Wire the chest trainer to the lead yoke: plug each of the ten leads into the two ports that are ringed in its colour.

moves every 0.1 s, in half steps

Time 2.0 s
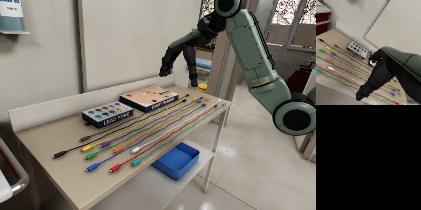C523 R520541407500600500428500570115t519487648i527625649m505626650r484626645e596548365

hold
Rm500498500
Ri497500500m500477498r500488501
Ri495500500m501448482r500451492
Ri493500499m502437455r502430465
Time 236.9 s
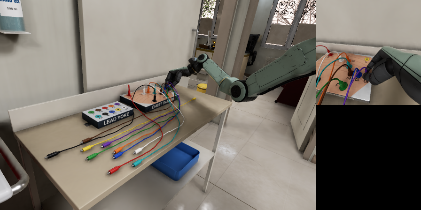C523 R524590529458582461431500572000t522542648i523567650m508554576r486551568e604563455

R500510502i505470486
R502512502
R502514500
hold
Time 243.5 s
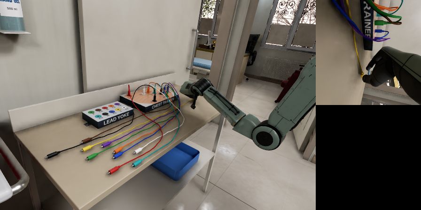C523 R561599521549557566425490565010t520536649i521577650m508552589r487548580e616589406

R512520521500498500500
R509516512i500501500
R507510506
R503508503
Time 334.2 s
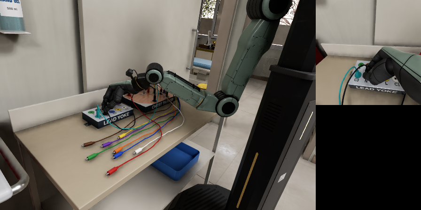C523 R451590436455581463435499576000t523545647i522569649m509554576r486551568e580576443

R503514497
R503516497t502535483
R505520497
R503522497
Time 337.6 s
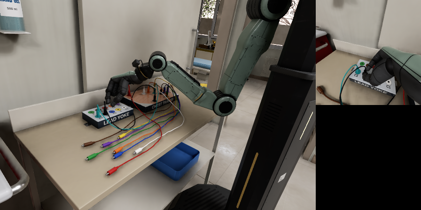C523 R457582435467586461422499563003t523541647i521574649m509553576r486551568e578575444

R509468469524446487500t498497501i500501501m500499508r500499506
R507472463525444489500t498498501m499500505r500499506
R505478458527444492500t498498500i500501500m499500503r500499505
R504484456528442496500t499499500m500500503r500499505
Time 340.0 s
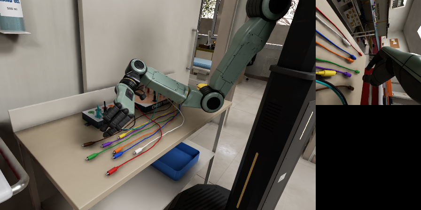C523 R464586386440571464543490410008t520537648i521576650m508553589r487548580e562571441

R490544479487450520500
R489540483488458516500
R489534487489470512500
R492524492492480508500
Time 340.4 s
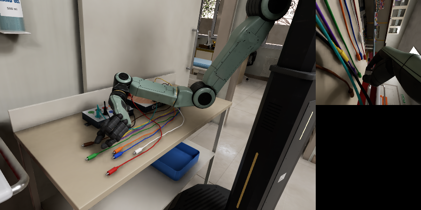C523 R461595380448558438571489431008t520537648i521576650m508553589r487548580e553567442

R495516497495486505500
R498510498
R498504500500498500500
R500500500
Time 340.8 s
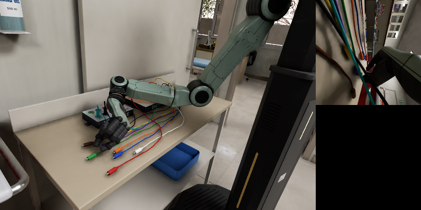C523 R461597380450556434575489435008t520537648i521576650m508553589r487548580e549565441

hold
Rt500499500i500501500
R495508495
R487520485502500498500
R482524479t500499500
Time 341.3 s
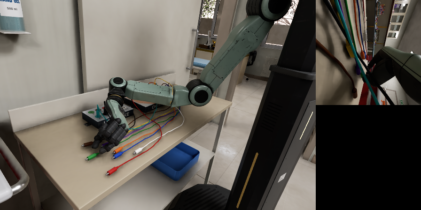C523 R459599378451557434575490434009t520536648i521576650m508553589r487548580e548564441

R486524480
R489516487500502500500
R495510493
R498508498
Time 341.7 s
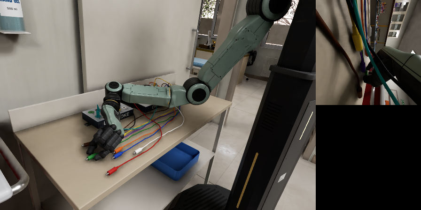C523 R457602375450557435574490434009t517536648i521576650m508553589r487548580e545563439

R498508498t503499501
Rt504499501
Rt505498501
Rt505499501
Rt504503500i500497500
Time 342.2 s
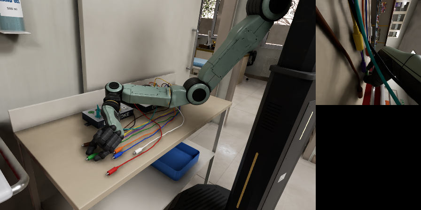C523 R457603375450557435574490434008t516537648i521576650m508553589r487548580e545563439

R500506498t504504500i500496500
Rt503505500i500496500
Ri500495500
R502504498t504505500i501495500
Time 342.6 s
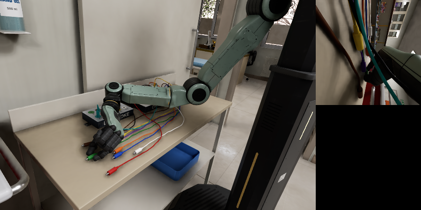C523 R457603375450557435574490434003t516541648i521573651m508553589r487548580e545563439

Rt504505500i501494500
Rt503504500i501493499
R500506500t503500500i501496499
Rt503504499i501493498r500500499
Rt504509497i502489496m500500496r500500497
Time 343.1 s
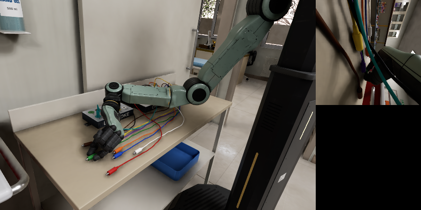C523 R457603375450557435574489434000t517542649i521571651m508553589r487548580e545563439

Rt504512496i503486495r500500496
R502500502t504515495i503482494m500500496
R503492505500504500500m500500496r500500497
R506478508500508500500i503483494m500500496r500500497
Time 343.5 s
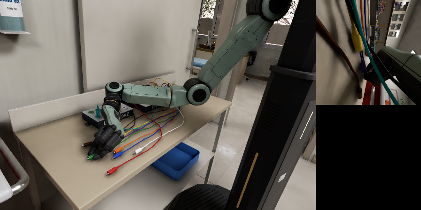C523 R457602375449557435574489433000t518544648i522569651m508553584r487548575e546563439

R508464512502514500500t502512496i502487495m500500496r500500497
R508456518505522497500t502507498i501492497m500500496r500501497
R509452525508532494500t502508498m500500496r500501497
R506448526508538492500t502507498i501493498m500500497r500501497
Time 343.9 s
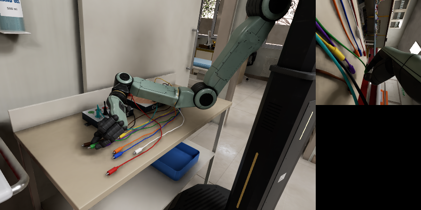C523 R458594379443560444564490424000t518543648i522569650m508553579r487549572e555568441

R505448530509546488500t501509498i501491497m500501497r500501497
R503450533510552484500t501507498i501492498
R503452533508556481500t501509498i501491497r500501498
R499454533507556479500t501507498i501492498r500502499
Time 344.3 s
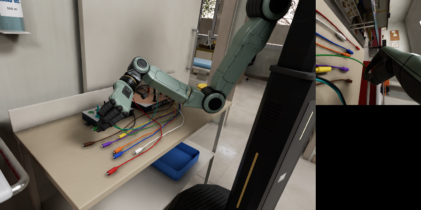C523 R459582388434571477525492404000t518543648i521569650m508554576r486551568e564572440

R496460534503556476500t502509498i502491497
R494464536501556476500t502511497i502489497
R494466536501554476500t502512496i502487495
R492468535497554477500t501511496i501489496
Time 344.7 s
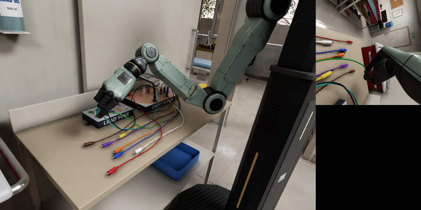C523 R458575396443582502487493401000t518543649i522569651m508554576r486552567e563571438

R490472535495556476500t502512496i502488495
R486474536493556476500t501507498i501493498
R485476538489554477500t501509498i501491498
R483478537486554478500t502511497i502490497
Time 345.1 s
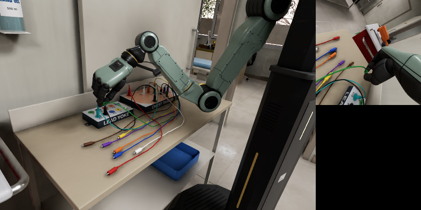C523 R456569406466592518442495419000t518543648i521569650m508554576r486552567e556568436

R483482539486554480500t501507498i501492497
R483486539484554482500t502509498i502491497
R481488539481554483500t501508498i501492498
R481490539479554485500i501493498
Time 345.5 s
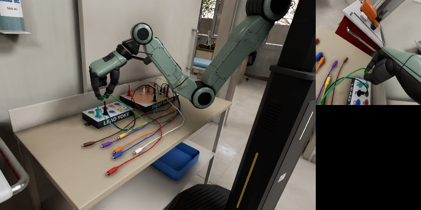C523 R453566415488598515413497451000t517543649i522569650m508554576r486552567e549565436

R480492541478554487500
R480496541476554490500t502507498
R481498539475554494500t502508497i501492497
R482502541474554496500
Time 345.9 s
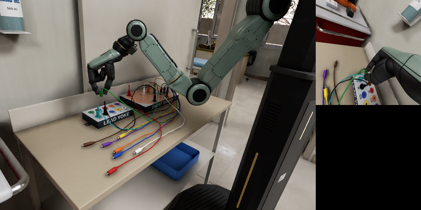C523 R449565423499600498400499491000t517543648i522569650m508554576r486552567e545563439

R483504539474554498500t502508498i501493498
R483508539473554500500t502509497i502491497
R485512538474552504500t502511497i502490497
R488518536473552508500t502513496i502488496
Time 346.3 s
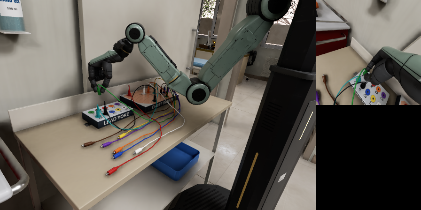C523 R445566431494597478405502532000t517543648i522569650m508554576r486552567e547564442

R488522534475554511500t502514496i502486495
R491528531476554513500t503515495i502485494
R491542529476552515500t503516495i502484494
R494552525478550517500
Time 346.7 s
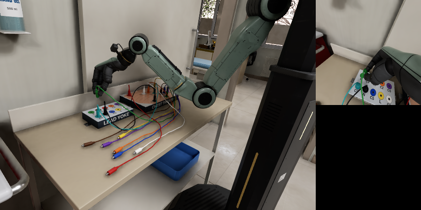C523 R443572437477591467423503563000t517543648i522568650m508554576r486552567e555568443

R497550520482542516500
R500546510489530512500
R501538504494518509500t504511497i502489497
R500526502494512507500t503507498i501494498
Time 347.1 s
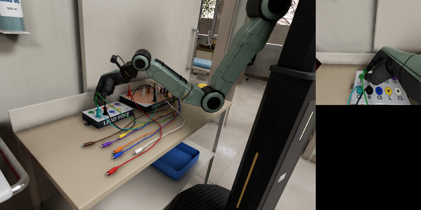C523 R441583441457583465444505582000t517544648i522569650m508554576r486552567e564572442

R502514502i501493498
hold
R500500500
hold
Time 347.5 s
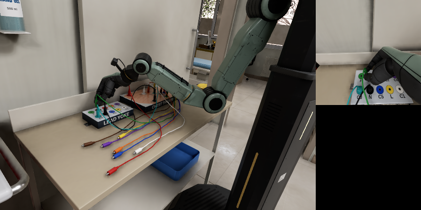C523 R441585441455582465446505584000t517543648i522569650m508554576r486552567e565572442

R498500500
R487502493500502500500
R473506485
R473508484
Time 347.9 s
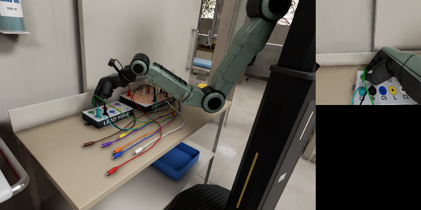C523 R439585440454582466446505584000t517543648i522569650m508554576r486552567e563571442

R482508488
R493506494
R498508500
R500510500
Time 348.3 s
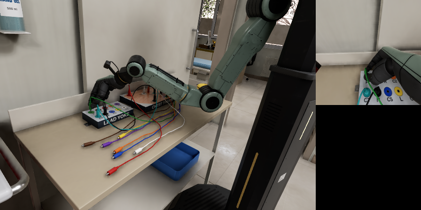C523 R435587438454582466447505584000t517543648i522569650m508554576r486552567e561570441

R500510500
R500510500
R502510500
R502510500t503507498i502491497
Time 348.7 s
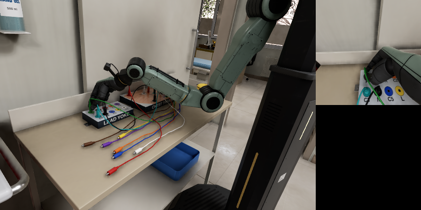C523 R435589438454582466446505584000t518543648i522569650m508554576r486552567e562571441

Rt503509498i502489497
Rt502511497i502488496
Rt502513496i502487495
Rt502516495i502484494
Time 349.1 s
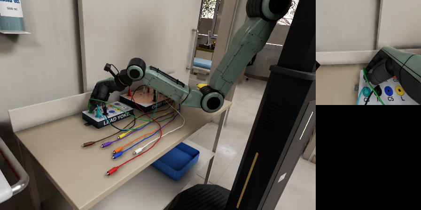C523 R435589438454582466446505584000t519543648i523568650m508554576r486552567e562571441

R502506502t502518494i502483493
R503506505
R503508503
R502510500
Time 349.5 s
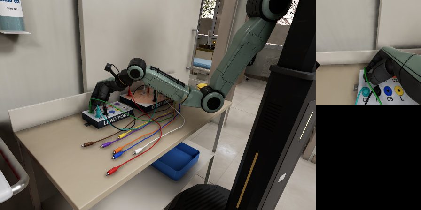C523 R436589438454582466446505584000t519543648i522568650m508554576r486552567e563571441

R502510500
hold
hold
R498504500t501515495i502487495
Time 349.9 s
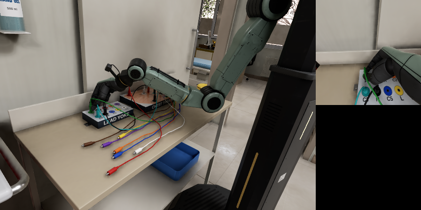C523 R436590438454582466446505584000t519543648i522567650m508554576r486552567e563571442

R498502498t501506498i501495498
R498500498t500499500i500500499
R498500500500496498500i500500499
R498500502502476500500t500499500i500501500
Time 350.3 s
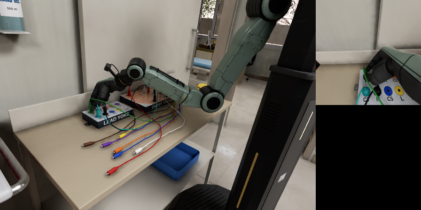C523 R436589438455582465445506584001t519542648i522569649m508554576r486552567e562571441

R495500503505454505500
R495500505505446507500t500499500
R495498505503448507500
R495498503501466504500
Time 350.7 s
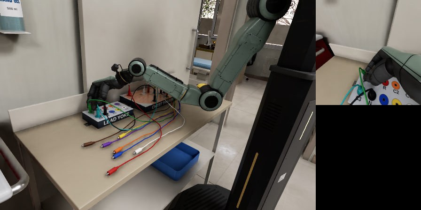C523 R435589438467582453419501558002t519541648i522570650m508554576r486552567e562571446

Ri500501500m500500502r500499502
R500498500t501500500i500502500m500499506r500497507
Rm500497507r500497508
Rt501499500m500499508r500498508
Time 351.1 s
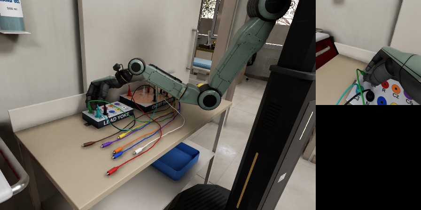C523 R435589438469582452416500554002t519541648i522572650m508552581r487549574e562571447

Rr500499505
Rm499501505r500500503
Ri499501500r500500502
Rm500500503
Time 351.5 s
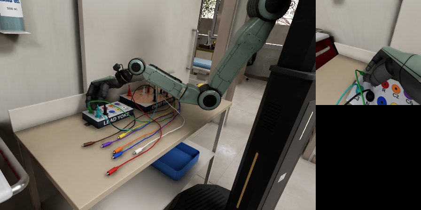C523 R435589438469582452416500554003t520540648i522572650m508552587r487549579e562571447

hold
hold
hold
hold
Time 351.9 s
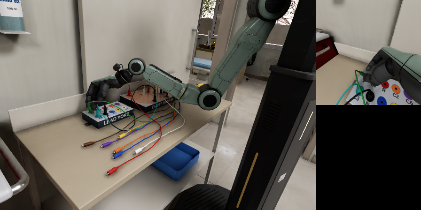C523 R435589438469582452416500554004t520540648i521573650m508552589r487548580e562571447

hold
hold
R497498495514486493500t500498500i500501500
R494498488527472488500
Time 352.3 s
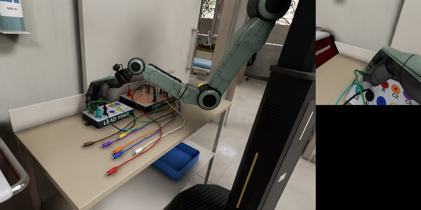C523 R435589438473584454414500550004t520539648i521573650m508552589r487548580e560570447

R493498486534466485500
R493498484536464486500
R496496483538464488500
R498498483537464492500
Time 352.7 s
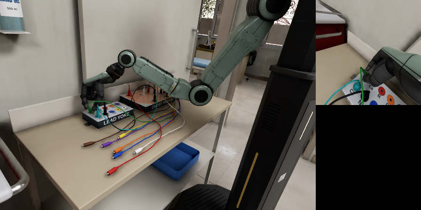C523 R434589435492596474403498525006t519538648i521574650m508552590r487548580e550565445

R497500487532472495500
R498498491523480499500
R499500494511490498500
R500500498
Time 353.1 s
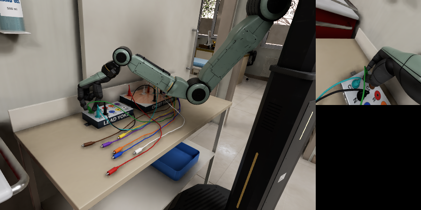C523 R434589434497600491400498509006t519538648i521574650m508552590r487548580e546564443

R500500500500500500500
hold
Rt500501500
Rt500504500i500497500
hold
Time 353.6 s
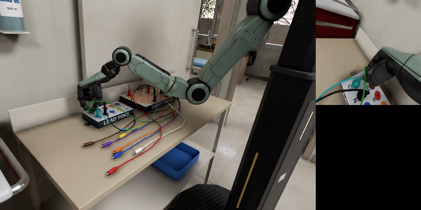C523 R434590434497600491400498509003t520540648i521572650m508552589r487548580e546564443

Rt500504500i500497500
Rt500504500i500496500
Rt500501500i500499500
Rt501504498i501496498m500500498r500500499
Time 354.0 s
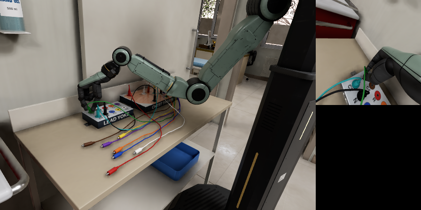C523 R434589434497600491400498509001t520542649i521571650m508552589r487548580e546564443

Rt501508497i502492497m500499496r500500496
Rt501509497
Ri501492498m500500496r500500496
Rm500500496r500500497
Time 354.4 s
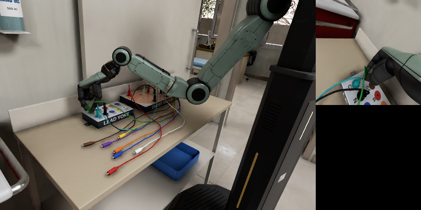C523 R434590434497600491400498509000t520543648i522570650m508552584r487549575e546564443

Rm500500496r500500497
Rm500500496r500501497
hold
Rm500500496r500501497
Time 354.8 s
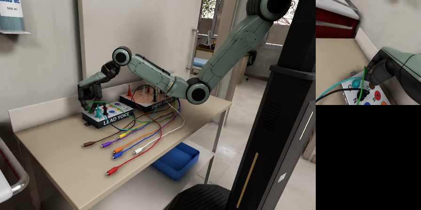C523 R434590434497600491400498509000t520543648i522570650m508552580r487549572e546564443

hold
Rm500501497r500501497
hold
hold
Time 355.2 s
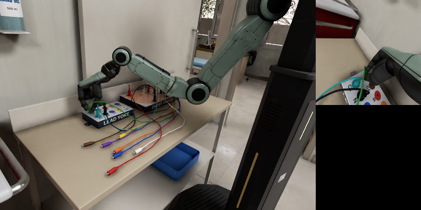C523 R434590434497600491400498509000t520543648i522570650m508553576r487551568e546564443

R500500502492502500500t501511497i501489496m500501499r500501499
R501500506484506500500t501512497i502488496
R501500513477510501500
R501500515473512502500t502512496
